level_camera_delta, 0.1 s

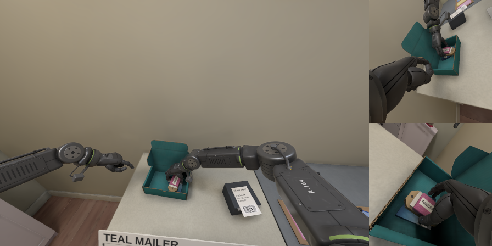R -50 610 372, -1 100 -5, -96 0 29, 58, tips 13 4 105, 20 74 106, 5 75 106, -8 34 52, -19 33 47. L -285 480 333, 6 100 4, -84 7 -53, 0, tips 27 -66 79, 24 -92 102, 5 -33 54, -8 -32 49, -18 -31 46. Base. Camera 1452, 0 56 83, 100 0 0

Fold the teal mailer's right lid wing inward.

R500495500500500500501t500500500i500500500m500500500r500500502l500500501 L500500500500500500500t501500501i500500500m500500500r500500500l500500500
